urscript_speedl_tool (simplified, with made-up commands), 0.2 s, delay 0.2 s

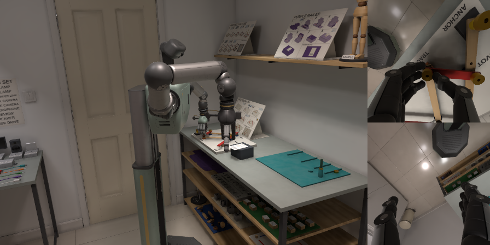R 162 427 1183, 0 100 -1, 20 1 98, 126, tips 0 -75 145, 23 74 147, 0 74 147, -23 74 147. L 123 729 2267, 0 100 -1, 52 1 85, 20, tips 0 16 144, 23 -15 145, 0 -21 147, -23 -13 145. Base. Camera 800, -1 27 96, 100 5 0

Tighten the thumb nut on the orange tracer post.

right: speedl(in_tool([0.000, 0.000, 0.000, 0.00, 0.00, 0.00]), a=5)
right: rq_move(0)
right: set_thumb([0.000, 0.000, 0.000])
right: set_index([0.000, 0.000, 0.000])
right: set_middle([0.000, 0.000, 0.000])
right: set_ring([0.000, 0.000, 0.000])
left: speedl(in_tool([-0.001, 0.000, 0.002, -0.03, -0.01, 1.49]), a=5)
left: rq_move(247)
left: set_thumb([0.000, 0.006, 0.006])
left: set_index([0.000, 0.006, -0.001])
left: set_middle([0.000, 0.008, -0.002])
left: set_ring([0.000, 0.000, 0.000])
set_base([0.000, 0.000, 0.00])
